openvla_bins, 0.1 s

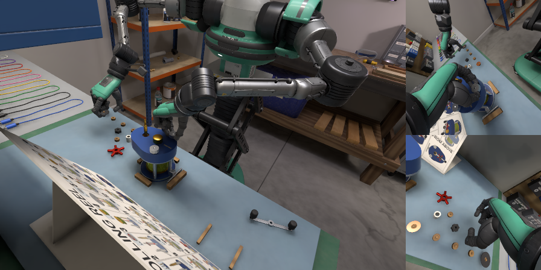R -336 -73 743, -13 79 60, -56 44 -70, 19, tips 17 24 106, 17 71 107, 7 43 74, -10 40 66, -21 39 59. L -88 -5 609, -12 78 61, 71 50 -49, 17, tips 14 -31 124, 23 -63 125, 6 -62 125, -10 -40 64, -21 -39 58. Base. Camera 525, 12 -79 -60

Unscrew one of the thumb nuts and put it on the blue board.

128 128 128 128 128 128 49 128 128 128 128 128 128 128 128 128 128 128 128 128 128 128 128 128 128 132 102 108 4 128 128 128 128 129 127 128 129 127 128 128 126 129 128 127 128 128 128
